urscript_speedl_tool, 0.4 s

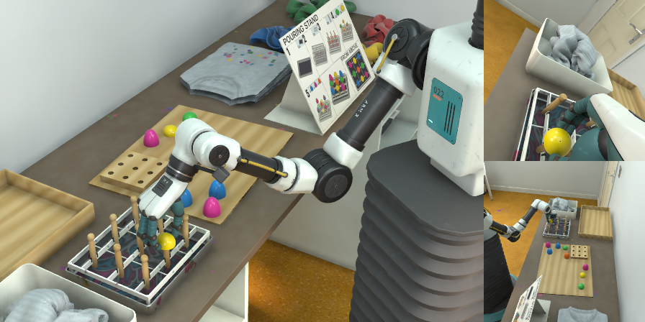R -157 925 1092, 0 100 0, -76 0 -65, 31, tips 15 22 124, 24 69 125, 7 68 125, -10 43 56, -22 42 51. Base. Camera 1025, 0 56 83, 100 0 0

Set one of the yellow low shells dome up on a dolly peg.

speedl(in_tool([0.000, 0.000, 0.000, 0.00, 0.00, 0.00]), a=5)
rq_move(166)
set_thumb([-0.002, -0.032, 0.005])
set_index([0.003, 0.016, 0.002])
set_middle([0.001, 0.018, 0.004])
set_ring([0.000, 0.000, 0.000])
set_little([0.000, 0.000, 0.000])
set_base([0.000, 0.000, 0.000])
